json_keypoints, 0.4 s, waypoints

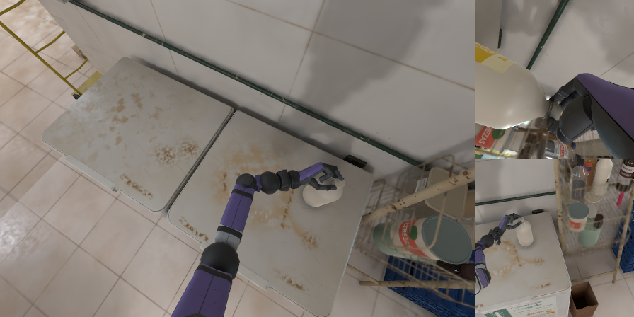R 561 -190 1154, 1 -100 -10, 98 -1 19, 23, tips 12 33 120, 24 73 124, 1 69 124, -8 28 64, -17 31 57. Base. Camera 250 27 1811, 32 18 -93, 49 -87 0
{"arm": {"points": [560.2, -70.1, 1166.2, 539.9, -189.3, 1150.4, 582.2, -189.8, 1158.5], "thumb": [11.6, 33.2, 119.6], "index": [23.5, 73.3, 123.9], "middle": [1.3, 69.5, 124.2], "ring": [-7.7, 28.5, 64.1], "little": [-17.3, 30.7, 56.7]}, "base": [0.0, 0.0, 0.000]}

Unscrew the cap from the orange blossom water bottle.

{"arm": {"points": [530.7, -71.2, 1149.4, 538.6, -190.5, 1131.4, 566.6, -185.9, 1136.2], "thumb": [19.8, 63.5, 103.6], "index": [20.4, 43.2, 116.7], "middle": [5.4, 45.6, 114.1], "ring": [-7.9, 28.6, 63.0], "little": [-16.9, 30.7, 57.1]}, "base": [0.0, -0.1, 0.000]}
